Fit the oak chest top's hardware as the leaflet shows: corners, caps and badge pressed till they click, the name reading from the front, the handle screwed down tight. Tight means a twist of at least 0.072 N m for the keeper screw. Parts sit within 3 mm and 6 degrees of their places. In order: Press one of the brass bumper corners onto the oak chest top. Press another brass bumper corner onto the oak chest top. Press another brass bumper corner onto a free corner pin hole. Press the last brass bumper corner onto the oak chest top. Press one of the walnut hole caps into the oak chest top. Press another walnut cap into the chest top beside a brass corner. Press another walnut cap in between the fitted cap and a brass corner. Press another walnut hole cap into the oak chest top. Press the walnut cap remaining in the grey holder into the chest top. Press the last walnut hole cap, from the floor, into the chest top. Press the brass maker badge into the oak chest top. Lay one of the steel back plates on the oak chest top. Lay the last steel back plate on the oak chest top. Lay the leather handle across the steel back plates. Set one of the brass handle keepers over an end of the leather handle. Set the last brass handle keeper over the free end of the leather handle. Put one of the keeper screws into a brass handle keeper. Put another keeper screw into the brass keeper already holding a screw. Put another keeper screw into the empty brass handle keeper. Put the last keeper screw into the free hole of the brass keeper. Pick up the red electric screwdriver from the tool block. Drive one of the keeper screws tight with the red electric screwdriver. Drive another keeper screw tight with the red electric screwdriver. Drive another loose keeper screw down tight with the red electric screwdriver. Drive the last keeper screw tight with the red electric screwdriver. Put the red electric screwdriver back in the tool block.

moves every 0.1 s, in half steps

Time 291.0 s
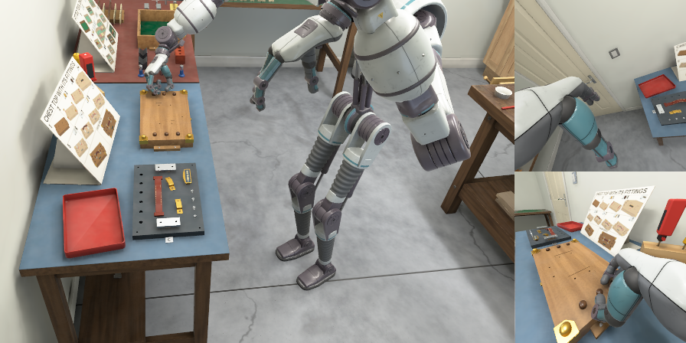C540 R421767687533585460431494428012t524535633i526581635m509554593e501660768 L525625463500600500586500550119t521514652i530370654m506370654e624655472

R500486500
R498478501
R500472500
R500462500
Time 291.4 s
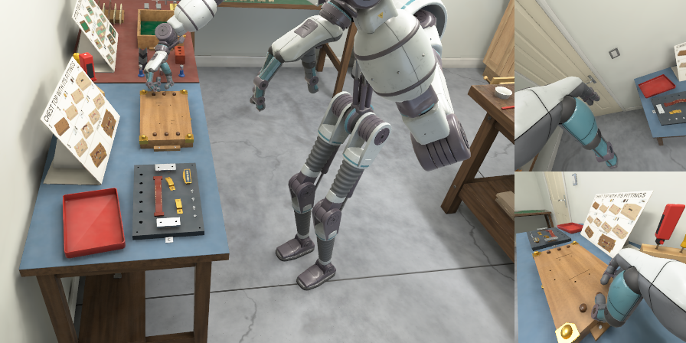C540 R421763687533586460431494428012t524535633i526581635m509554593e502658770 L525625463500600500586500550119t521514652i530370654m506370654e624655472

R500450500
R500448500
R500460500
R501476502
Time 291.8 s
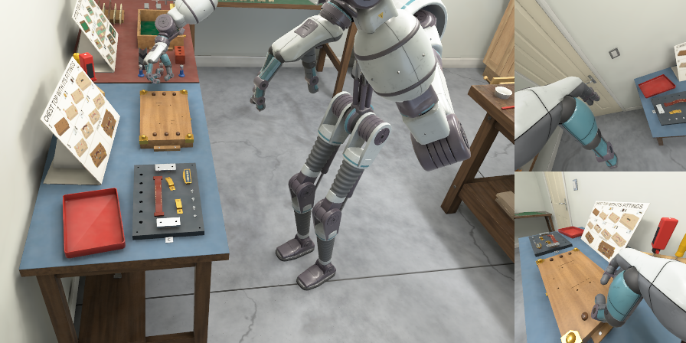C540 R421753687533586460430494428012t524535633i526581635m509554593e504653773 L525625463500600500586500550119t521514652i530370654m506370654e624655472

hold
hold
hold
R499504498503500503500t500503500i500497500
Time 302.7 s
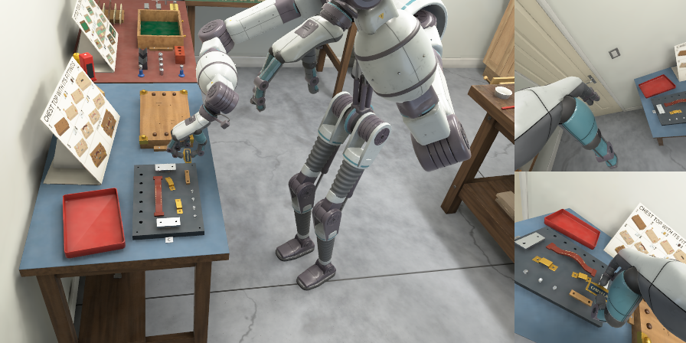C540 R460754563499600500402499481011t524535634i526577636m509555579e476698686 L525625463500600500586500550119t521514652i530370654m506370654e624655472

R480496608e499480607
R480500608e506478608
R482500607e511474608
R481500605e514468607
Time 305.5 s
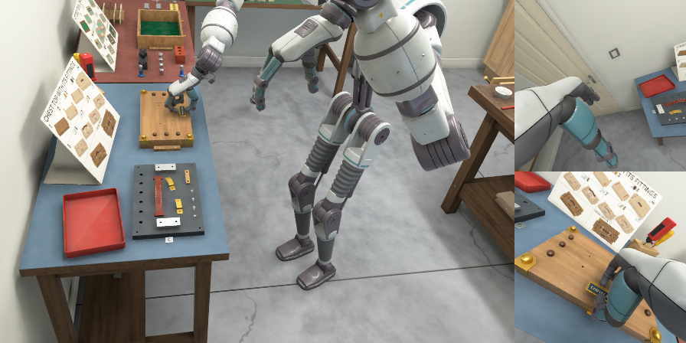C540 R445767652502600499402502480011t524535634i526577636m509555579e497668762 L525625463500600500586500550119t521514652i530370654m506370654e624655472

R499506498
R499506498t499508496i501493497m500501500
R500504500
hold
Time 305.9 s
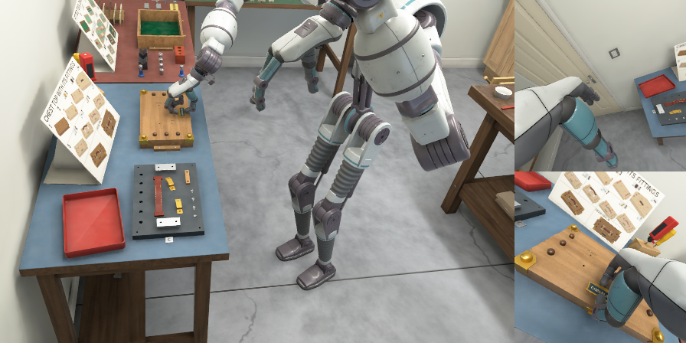C540 R445768652502600499402502480011t524535634i526577636m509556579e496669761 L525625463500600500586500550119t521514652i530370654m506370654e624655472

hold
R500504500
R500508500
R500508500
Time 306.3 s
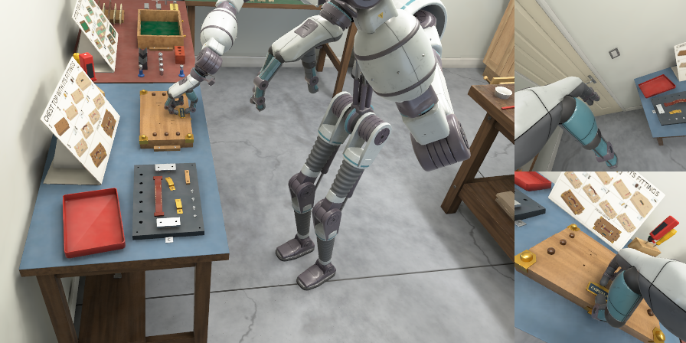C540 R445769652502600499402502480011t524535634i526578636m509556579e496669761 L525625463500600500586500550119t521514652i530370654m506370654e624655472

R500508500
hold
R500508500
R500508500
Rt500506497i501494498
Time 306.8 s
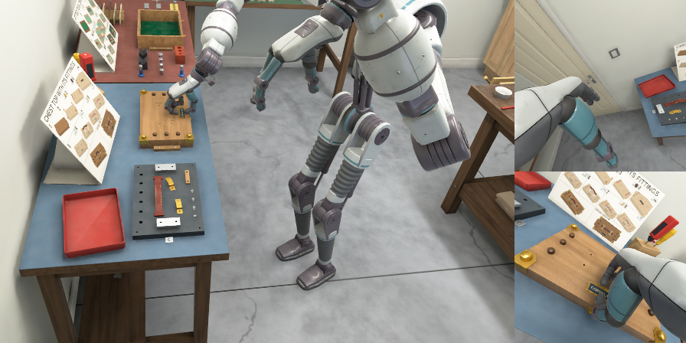C540 R445769652502600499402502480011t524535634i526578635m509556579e497670761 L525625463500600500586500550119t521514652i530370654m506370654e624655472

R500506500t500502499i500498499
R500502500t500499500i500501500
R500490500
R499478498t500498500i500501500
R499466492500496500500t500498500i500503500m500500501e494480500
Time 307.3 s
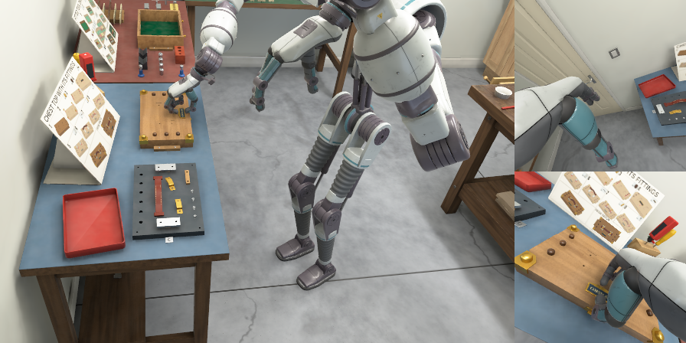C540 R445767652502600499402502480013t524534633i526579635m509556579e497669762 L525625463500600500586500550119t521514652i530370654m506370654e624655472

R499464481500488500500t500495500i499506500m500499507e492484497
R498476460500478500500t501493500i499509500m500498509e488498488
R497494441500468500500i499508500m500498509
R494502433500462500500t500497500m500500507
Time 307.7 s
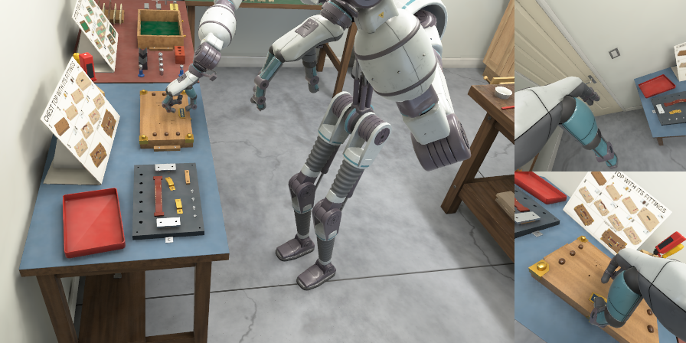C540 R445762644502600500406502465023t524527633i525587635m509554587e494668759 L525625463500600500586500550119t521514652i530370654m506370654e624655472

R493502431500460500500m500500505
R495500431498462501500
R497500432498462501500m500500502
R496502434498462501500
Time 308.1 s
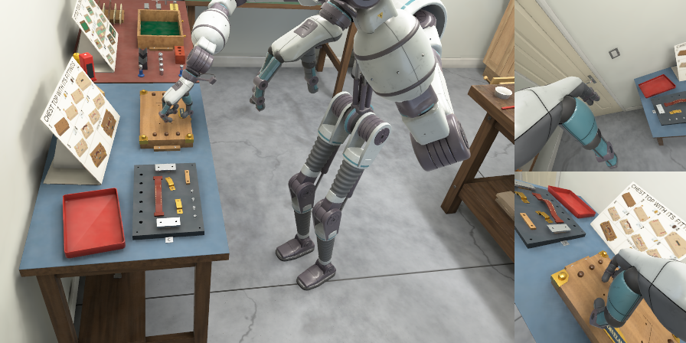C540 R444762631502600500418502443024t524527633i525589635m509554592e489672752 L525625463500600500586500550119t521514652i530370654m506370654e624655472

R496500432498462501500
R495500431498462501500
R496500432500462500500
R496502432500462500500e465498447
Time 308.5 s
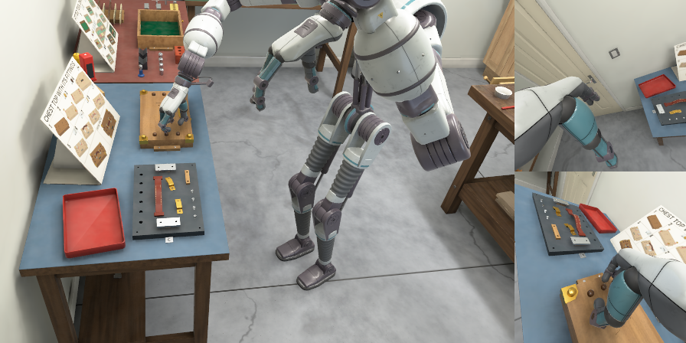C540 R443763617501600501437501422025t524527633i525589635m509554593e483674742 L525625463500600500586500550119t521514652i530370654m506370654e624655472

R495500431498462501500
R495500431498462501500
R496500432498462501500
R496500432500462500500
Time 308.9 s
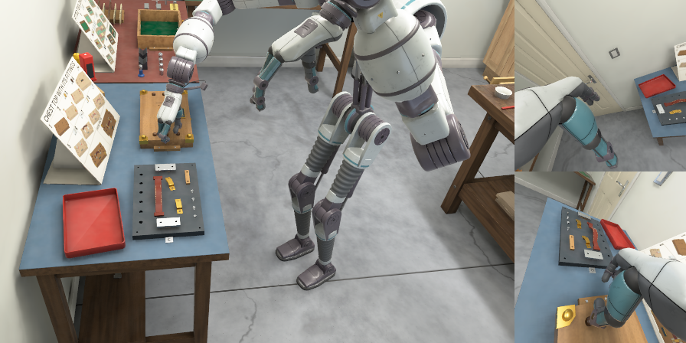C540 R442763601500600501465501406025t524527633i525589635m509554593e476674729 L525625463500600500586500550119t521514652i530370654m506370654e624655472

R496500432500462500500
R496500432498462501500
R496502432498462501500
R496502432500462500500
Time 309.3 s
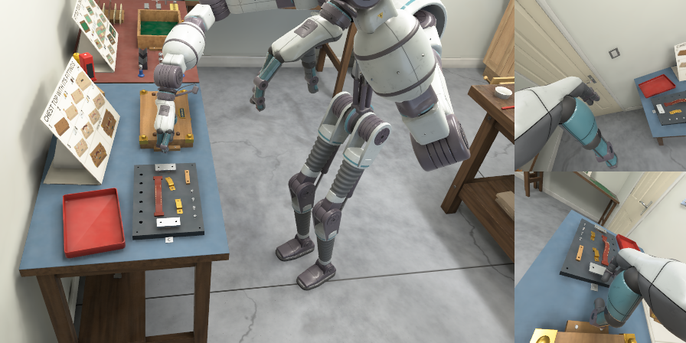C540 R441763586500600500493500400025t524527633i525589635m509554593e471675714 L525625463500600500586500550119t521514652i530370654m506370654e624655472

R496500432500462500500
R497502441498468501500
R498510453500476500500e492512440
R499516466500486500500e496510454
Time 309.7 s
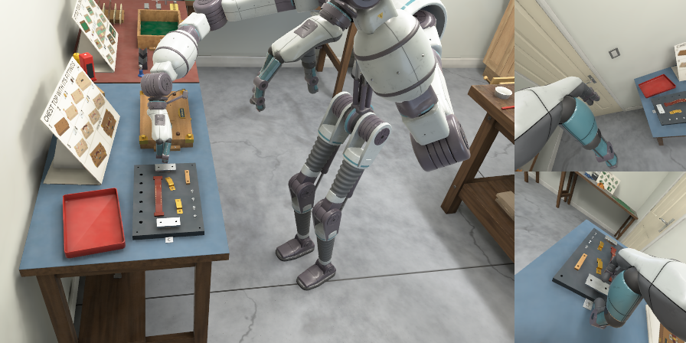C540 R440764575500600500514500401025t524527633i525589635m509554593e468679699 L525625463500600500586500550119t521514652i530370654m506370654e624655472

R497516473
R500514485
hold
hold
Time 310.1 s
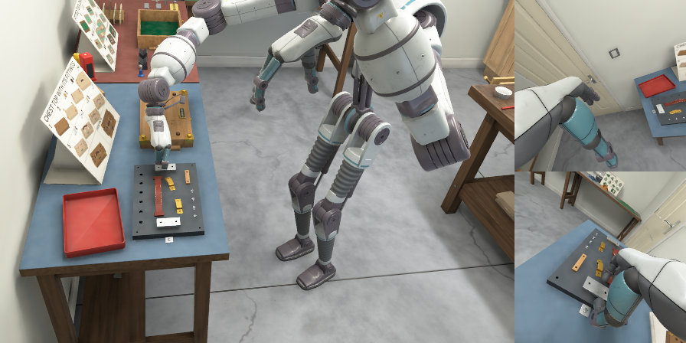C540 R440767570500600500519500402025t524527633i525589635m509554593e468680695 L525625463500600500586500550119t521514652i530370654m506370654e624655472

hold
R505506496
R509512490
R512518486
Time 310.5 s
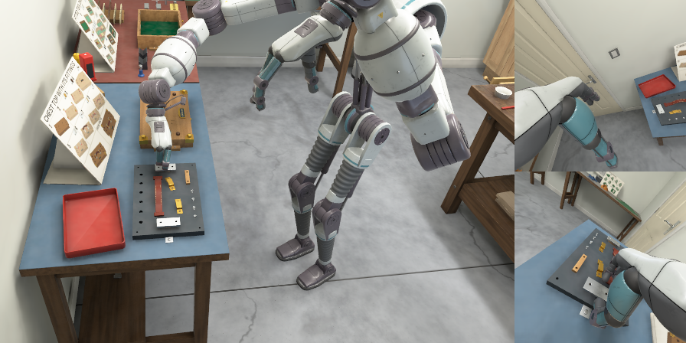C540 R440768569500600500518500402025t524527633i525589635m509554593e468681694 L525625463500600500586500550119t521514652i530370654m506370654e624655472

R510518487
R507516491
R503512497
R502508499500498500500
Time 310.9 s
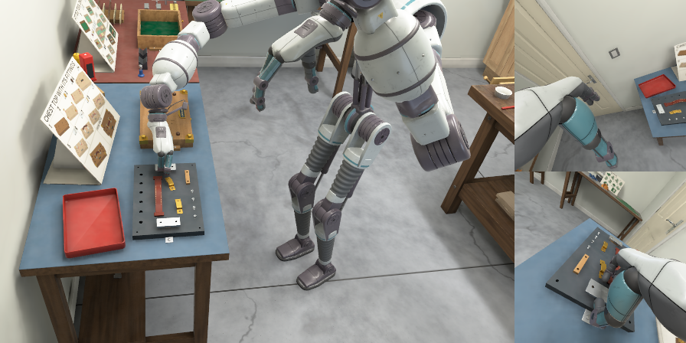C540 R442771567500600500518500402025t524527633i525589635m509554593e469683692 L525625463500600500586500550119t521514652i530370654m506370654e624655472

hold
hold
Rt500502500i500498500
Rt500505500i500495500
hold
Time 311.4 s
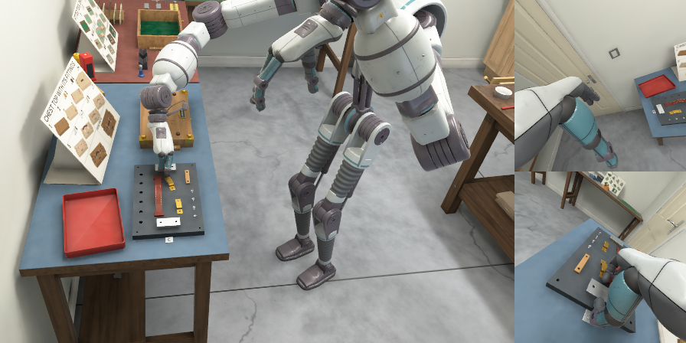C540 R442772567500600500519500402022t524528633i525587635m509554593e469683692 L525625463500600500586500550119t521514652i530370654m506370654e624655472

Rt500504500i500495500
Ri500495500
Rt500502500i500495500
Rt500497500i500495500
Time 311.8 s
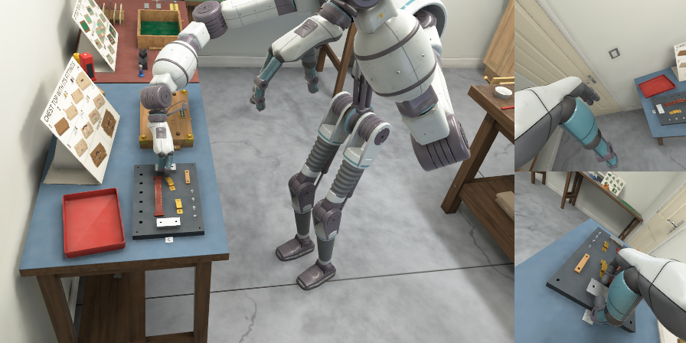C540 R442772567500600500519500402015t524532634i526582635m509554593e469683692 L525625463500600500586500550119t521514652i530370654m506370654e624655472

Rt500500499i500499499
Rt501505498i501495498m500500497
Rt501510497i501492496m500499496
R500498500t501511497i502490496
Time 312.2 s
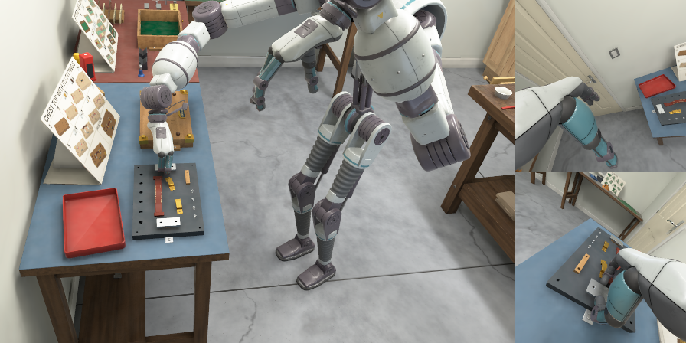C540 R442772567500600500519500402015t524532633i526580635m509554591e469683692 L525625463500600500586500550119t521514652i530370654m506370654e624655472

R500486500t501511496i502488495m500500496
R500470500m500500496
R498442501t501512495m500500496e490468513
R499424509m500500496e488458522
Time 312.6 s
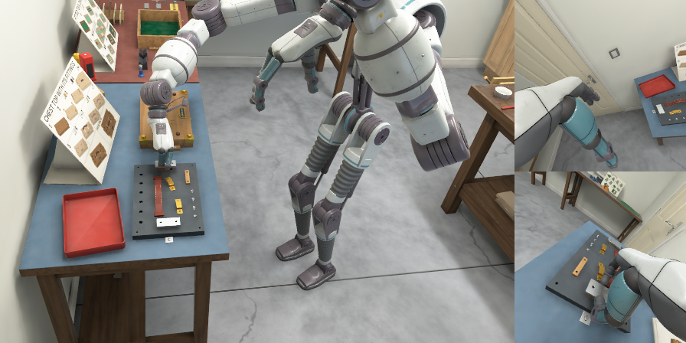C540 R442766567500600500519500402014t524532634i526580635m509554586e468680693 L525625463500600500586500550119t521514652i530370654m506370654e624655472

R493430540e492460549
R489456576m500500496e502472573
R482480603e512480590
R479492611m500501497e519484592
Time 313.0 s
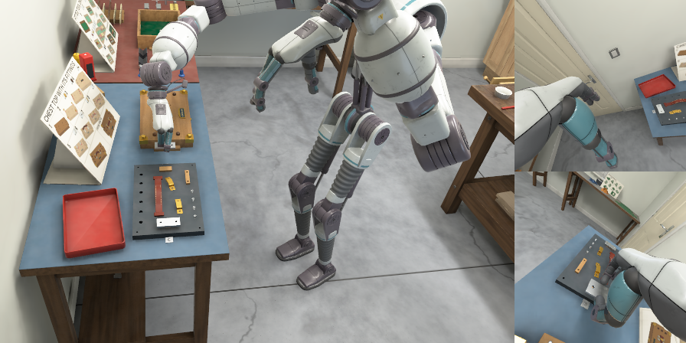C540 R440754580499600500519500402014t524532634i526580635m509554581e468673707 L525625463500600500586500550119t521514652i530370654m506370654e624655472

R482502614e523488590
R484502611e525486587
R484500611m500501499e528484584
R482500612e531482580
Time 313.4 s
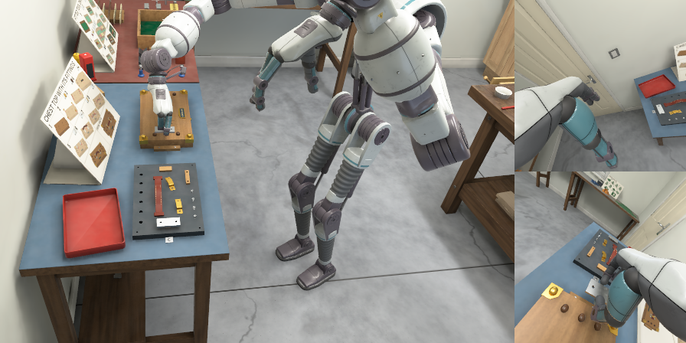C540 R436755604499600500519500402015t524532634i526580635m509555580e473670726 L525625463500600500586500550119t521514652i530370654m506370654e624655472

R482502612e532482576
R482502612e532482571
R484502611e533480569
R481500610e534478566
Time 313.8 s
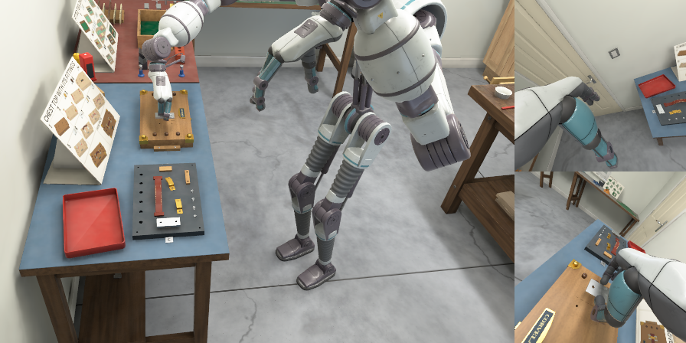C540 R433755625500600500519500402015t524532634i526580635m509556579e480666742 L525625463500600500586500550119t521514652i530370654m506370654e624655472

R481500610e536478561
R482500612e537478556
R482500612e535476553
R484508606e532480545
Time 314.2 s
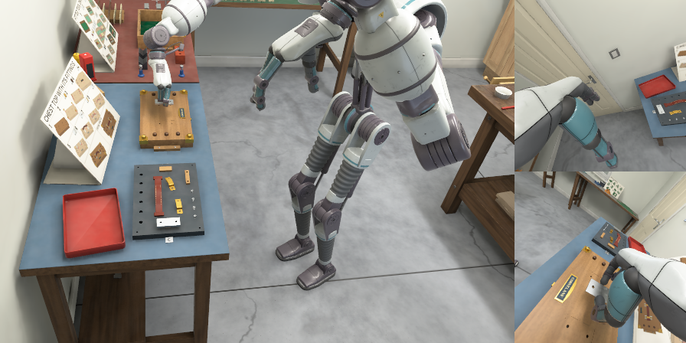C540 R429755652500600500519500402015t524532634i526580635m509556579e488661755 L525625463500600500586500550119t521514652i530370654m506370654e624655472

R488528585e523492529
R489546561
R495554535
R497540514
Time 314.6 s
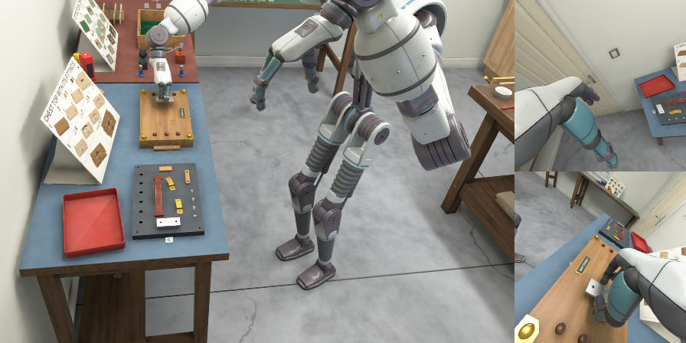C540 R427763666500600500519500402015t524532634i526580635m509556579e491662758 L525625463500600500586500550119t521514652i530370654m506370654e624655472

R499520503
hold
hold
hold
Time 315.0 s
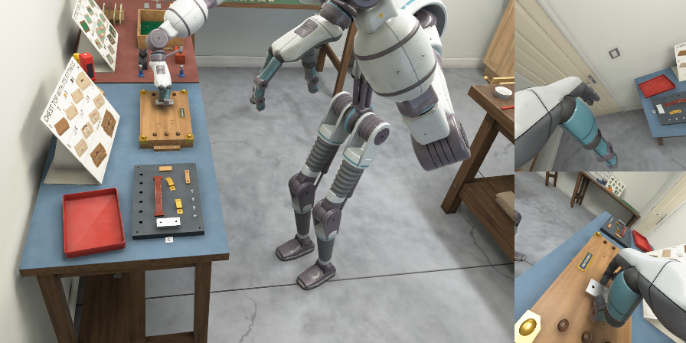C540 R426766666500600500519500402015t524532634i526580635m509556579e491663758 L525625463500600500586500550119t521514652i530370654m506370654e624655472

hold
R500502500
R499506498502500499500
R499508498504500498500
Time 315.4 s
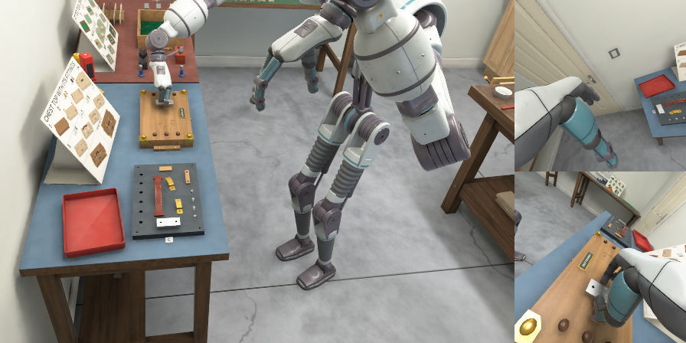C540 R426766666500600501519501402015t524532634i526580635m509556579e491663757 L525625463500600500586500550119t521514652i530370654m506370654e624655472

R501506497
R500506500502500499500
R500506500
R500504500
